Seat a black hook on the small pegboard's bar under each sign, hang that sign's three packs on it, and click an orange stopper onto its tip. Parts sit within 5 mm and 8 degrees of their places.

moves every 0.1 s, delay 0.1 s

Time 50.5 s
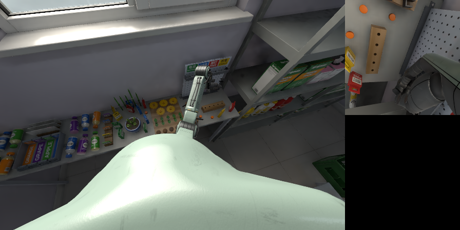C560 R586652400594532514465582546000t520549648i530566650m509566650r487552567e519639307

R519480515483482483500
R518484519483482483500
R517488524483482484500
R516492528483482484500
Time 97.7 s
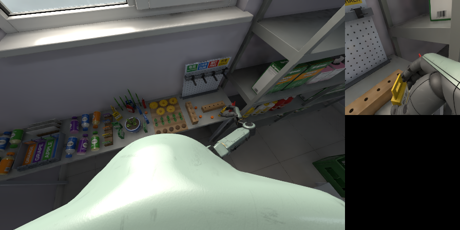C560 R603694372445567550567500574045t519525648i530589650m508589650r486548573e545646274

R501462538500516500500t500507499i500496500r500501497
R501460543500519500500t500506499i500497499m500497499r500501497
R501461545500520500500t500505500m500498500
R502461544501519500500t501504500i500498500m500499500r500501500
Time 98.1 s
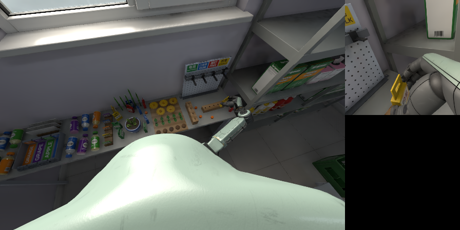C560 R604678388457567561582501557046t519524648i531589650m508589650r486550569e539647279

R502462542501519499500r500500502
R501469535500516499500
R500477526500512500500t500503499r500499503
R500488514i500499500r500499503
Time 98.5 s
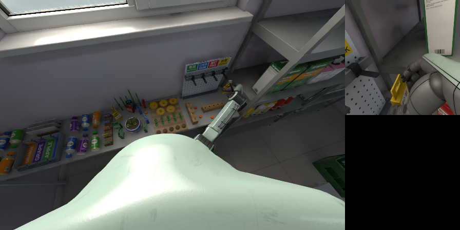C560 R606662406476567570594500533047t520524649i531589650m508590650r486550570e537643289

R500496505500502500500t500502500r500499503
R500500500t500503500r500500503
Rt501505499i499497499m500498499r500500501
Rt501505499i499498499r500500499
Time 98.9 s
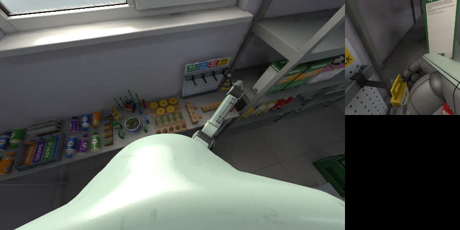C560 R606659410479567571596501527048t519523649i531590650m508589650r486549574e537642292

R499500502
R499500504t501507500i500496500m500497500
R498499507t501511499i500494500m500495499r500501498
R496499511499501500500t501512498i500493499m500494498r500501497
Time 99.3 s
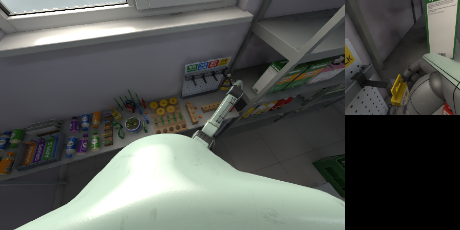C560 R606659411479567571596500527047t520524649i531590650m508589650r486549573e537641293

R495500516t500509498i500495499m500495498r500501497
R494500519t500507499i500496499m500497499r500501497
R494500520499500500500t500505500i500498500m500498500
R495499521t501505500r500500501
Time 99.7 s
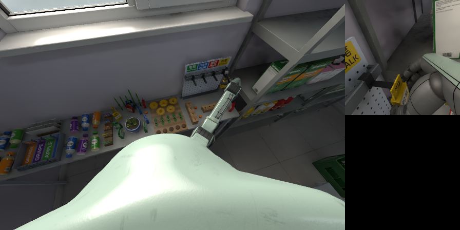C560 R604659417480568571596501527046t519524649i531589650m508589649r486551569e537639297

R494500521t501504500r500499502
R494499520i499498500m500498500r500499503
R496499516t500503500r500499503
R497500511i500499500m500499500r500499504
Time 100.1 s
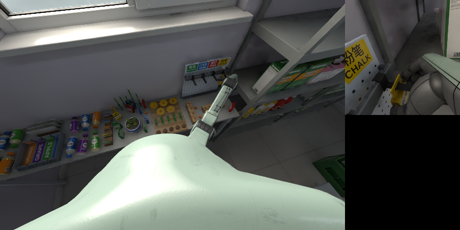C560 R602659426480568570596501527047t520523649i531589650m508589650r486550571e538633304

R498500505t500502500
Rt500502499r500500503
Rr500500502
Rr500500502
